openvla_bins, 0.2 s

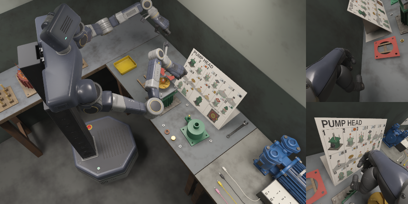R 150 -168 1584, 10 31 94, 95 25 -19, 12, tips 18 28 106, 18 66 108, 6 43 74, -10 40 66, -22 39 60. L 64 -447 1753, 6 50 86, -89 -37 27, 21, tips 16 -22 107, 17 -72 108, 6 -43 74, -10 -40 66, -22 -39 60. Base. Camera 1466, -3 -52 -86

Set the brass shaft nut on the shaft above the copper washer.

106 107 142 131 143 152 34 128 128 128 128 128 128 128 128 128 128 128 128 128 128 128 128 128 128 128 128 128 58 128 128 128 128 128 128 128 128 128 128 128 128 128 128 128 128 128 128
